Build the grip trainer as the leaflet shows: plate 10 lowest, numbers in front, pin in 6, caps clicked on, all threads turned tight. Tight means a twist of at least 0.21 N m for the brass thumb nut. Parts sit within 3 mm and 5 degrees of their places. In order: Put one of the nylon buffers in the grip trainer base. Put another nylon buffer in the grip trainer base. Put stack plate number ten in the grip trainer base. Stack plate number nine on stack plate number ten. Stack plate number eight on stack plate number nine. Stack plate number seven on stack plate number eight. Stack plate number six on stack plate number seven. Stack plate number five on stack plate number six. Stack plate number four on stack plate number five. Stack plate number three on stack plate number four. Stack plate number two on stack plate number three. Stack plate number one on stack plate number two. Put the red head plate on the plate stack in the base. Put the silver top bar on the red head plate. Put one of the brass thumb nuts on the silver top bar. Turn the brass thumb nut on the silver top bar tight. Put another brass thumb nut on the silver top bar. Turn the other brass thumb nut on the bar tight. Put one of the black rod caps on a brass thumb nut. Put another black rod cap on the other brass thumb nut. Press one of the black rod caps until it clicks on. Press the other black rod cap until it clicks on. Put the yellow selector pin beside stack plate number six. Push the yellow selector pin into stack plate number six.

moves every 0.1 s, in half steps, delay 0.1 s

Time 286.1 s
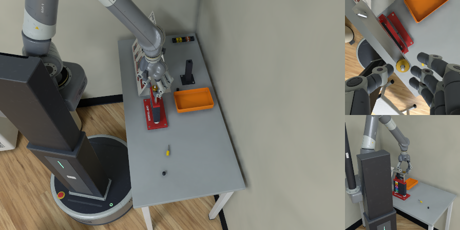C557 R488729440500600500589500455034t500470676i530534679m500527678r470527678e420589440

R503498504
hold
hold
R500490500t500495500i500505500m500505500r500506500
R500478502500498500500t500487500i500513500m500514500r500514500
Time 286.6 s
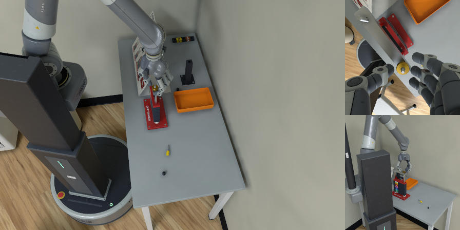C557 R489728440500600500589500455035t500470676i530528678m500528678r470528678e419588440

R498464511500488500500t500479500i500521500m500521500r500522500
R493454524500474500500t500474500i500526500m500526500r500526500
R490448543500458500500t500471500i500528500m500527500r500528500
R489450557500444502500t500472500i500528500m500527500r500527500
R483460569500434502500t500472500i500526499m500523500r500522500
